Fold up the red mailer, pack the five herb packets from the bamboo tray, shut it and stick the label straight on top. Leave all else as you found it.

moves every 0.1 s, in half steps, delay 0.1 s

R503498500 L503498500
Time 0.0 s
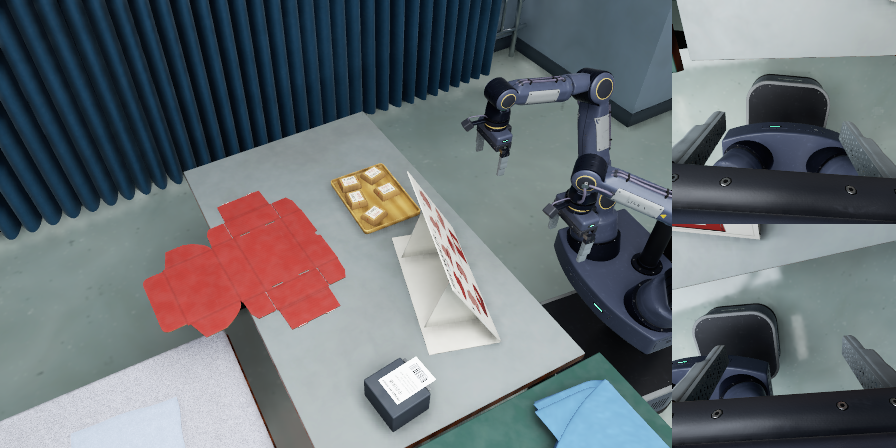C546 R597789585500600500466500594110e669746612 L630787501500600500466500594110e698746468

R503496500 L503496500
R503490500e500490500 L503490500e500490500
R501480498e500480500 L502480501e500480500
R503470500e500470500 L502470501e500470500
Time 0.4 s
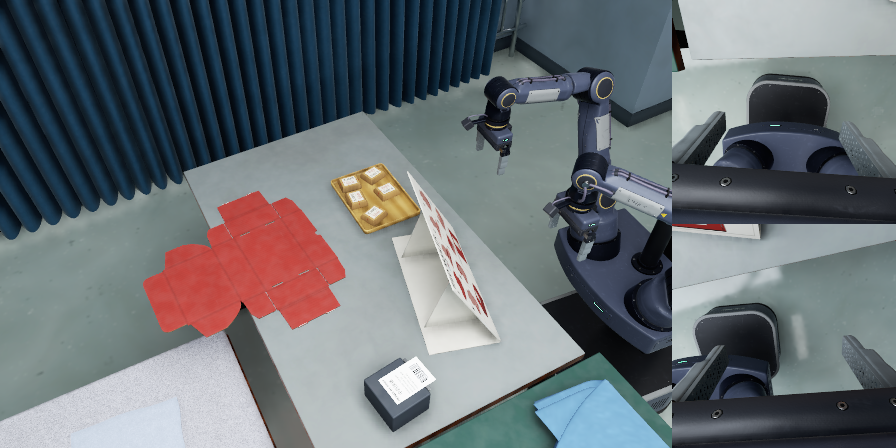C546 R597787585500600500466500594110e669744612 L630785501500600500466500594110e698744468

R502462501e500464500 L501464498e500464500
R502454501e498460499 L501456498e500460500
R501446498e497458498 L503446500e497458500
R503450500e498458499 L502448501e497458500
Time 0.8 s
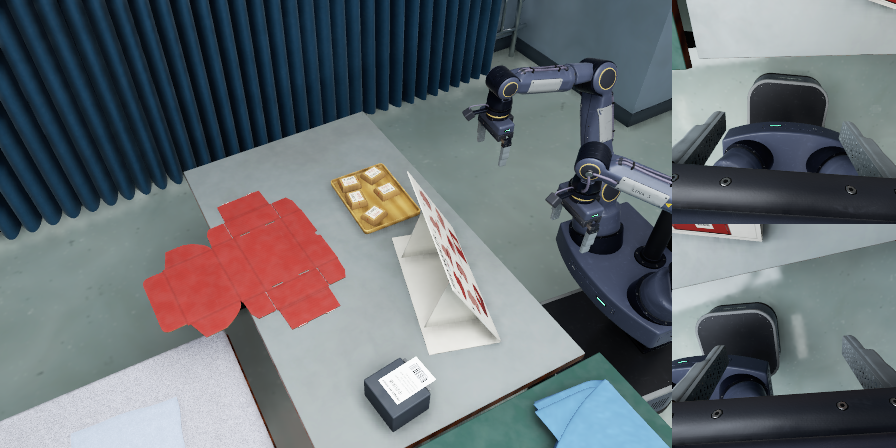C546 R597777585500600500466500594110e668735612 L630775501500600500466500594110e698736468

R503454500e500456500 L503454500e500456500
R502454501e500456500 L503456500e500456500
R503454500e500458500 L503456500e500458500
R503456500e500458500 L503458500e500458500
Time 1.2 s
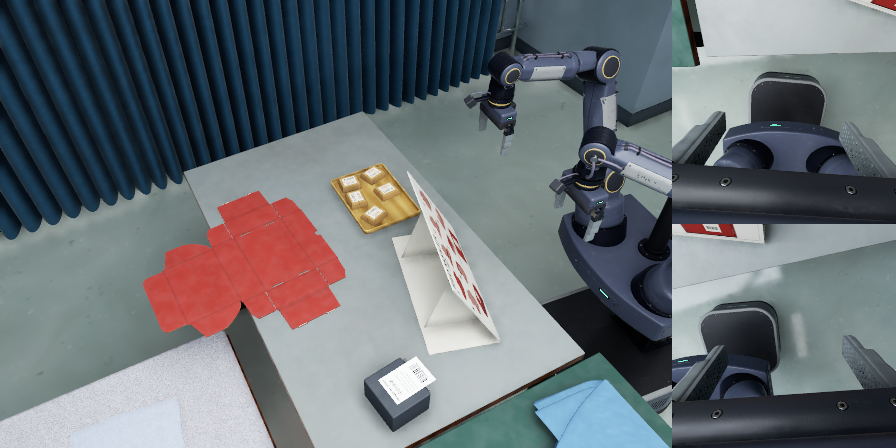C546 R597768585500600500466500594110e668726612 L630765501500600500466500594110e698726469

R503458500e500458500 L503458500e500458500
R502458501e500458500 L503458500e500458500
R502456501e500458500 L503456500e500458500
R503458500e500460500 L503458500e500460500
